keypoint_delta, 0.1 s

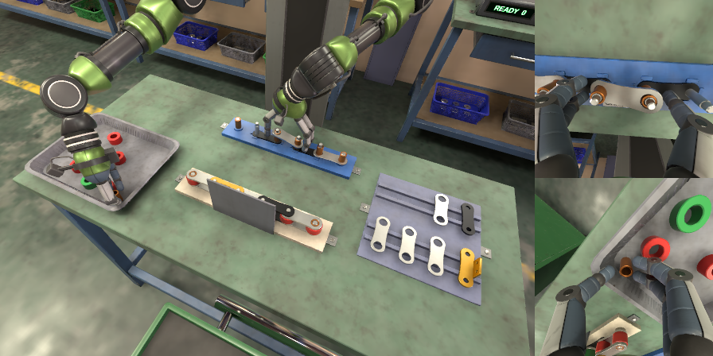R -350 564 396, 0 100 0, -42 0 91, 24, tips 0 -21 146, 12 20 147, -12 20 147. L 68 564 592, 3 100 -5, -88 5 46, 104, tips 0 64 145, 12 -57 146, -12 -57 146. Base. Camera 1439, 2 78 62, 100 -2 0

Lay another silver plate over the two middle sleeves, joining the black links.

R500500500502501496498501504t500499500i500500500m500500500 L498504502502504500510497496t500501500m500500500 B500500500
